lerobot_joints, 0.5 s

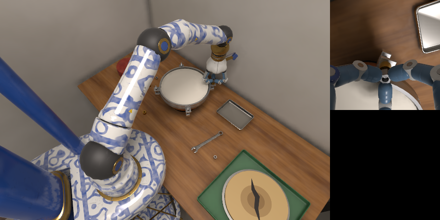R joints -45 60 -29 64 28 63 131, 572 304 894, -1 0 -100, -42 -91 0, 11, tips 0 -13 132, 12 6 133, -11 7 132. Torso joints 567. Base. Camera 191 -252 1642, 13 54 -83, 94 -33 -7
{"j1.pos": -45.1, "j2.pos": 59.9, "j3.pos": -28.9, "j4.pos": 64.5, "j5.pos": 28.5, "j6.pos": 62.7, "j7.pos": 130.6, "grip.pos": 7, "thumb_x.pos": 0.0, "thumb_y.pos": -13.0, "thumb_z.pos": 132.0, "index_x.pos": 12.2, "index_y.pos": 6.3, "index_z.pos": 132.6, "middle_x.pos": -11.1, "middle_y.pos": 6.8, "middle_z.pos": 131.8, "t1.pos": 566.8, "forward.pos": 0.0, "left.pos": 0.0, "turn_left.pos": 0.0}

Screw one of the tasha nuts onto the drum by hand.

{"j1.pos": -44.8, "j2.pos": 59.7, "j3.pos": -27.8, "j4.pos": 64.9, "j5.pos": 27.4, "j6.pos": 62.1, "j7.pos": 126.4, "grip.pos": 11, "thumb_x.pos": 0.0, "thumb_y.pos": -15.8, "thumb_z.pos": 130.9, "index_x.pos": 13.2, "index_y.pos": 8.3, "index_z.pos": 132.6, "middle_x.pos": -14.1, "middle_y.pos": 7.8, "middle_z.pos": 131.8, "t1.pos": 566.8, "forward.pos": 0.0, "left.pos": 0.0, "turn_left.pos": 0.0}
